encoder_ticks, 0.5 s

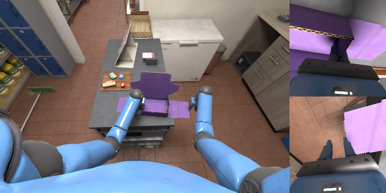R joints 12 22 70 1 -92 -12, 561 -312 19, 0 2 -100, -1 100 2, 37. L joints -16 12 84 -4 -82 17, 553 95 22, 26 -1 -97, -1 100 -1, 7. Torso joints 803. Base. Camera 98 6 837, 55 6 -83, 10 -99 0
2181,2303,2842,2061,998,1912,37,1868,2190,2999,2007,1118,2236,7,803,0,0,2048

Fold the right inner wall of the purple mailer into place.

2187,2310,2894,2115,923,1911,38,1867,2191,2984,2002,1129,2239,0,803,0,0,2048
